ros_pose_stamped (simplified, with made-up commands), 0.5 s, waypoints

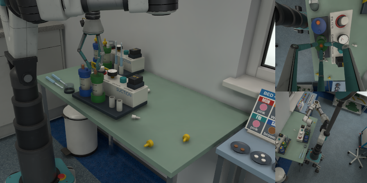R 271 -116 980, 0 -1 -100, 91 -42 0, 26, tips 0 -20 200, 17 10 200, -17 10 200. Base. Camera -241 -1096 1394, 55 72 -44, 80 -59 3
pose: {position: {x: 0.2714, y: -0.1156, z: 0.9799}, orientation: {x: 0.843, y: 0.537, z: -0.002, w: 0.003}}
gripper: {position: 0.0265}
thumb: {thumb_x: 0.0000, thumb_y: -0.0196, thumb_z: 0.1996}
index: {index_x: 0.0172, index_y: 0.0098, index_z: 0.1997}
middle: {middle_x: -0.0169, middle_y: 0.0097, middle_z: 0.1996}
base: {forward: 0.0000, left: 0.0000, turn_left: 0.000}

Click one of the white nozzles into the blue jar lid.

pose: {position: {x: 0.3547, y: -0.1335, z: 0.9816}, orientation: {x: 0.890, y: 0.457, z: -0.002, w: 0.001}}
gripper: {position: 0.0268}
thumb: {thumb_x: 0.0000, thumb_y: -0.0206, thumb_z: 0.1996}
index: {index_x: 0.0168, index_y: 0.0096, index_z: 0.1996}
middle: {middle_x: -0.0169, middle_y: 0.0098, middle_z: 0.1996}
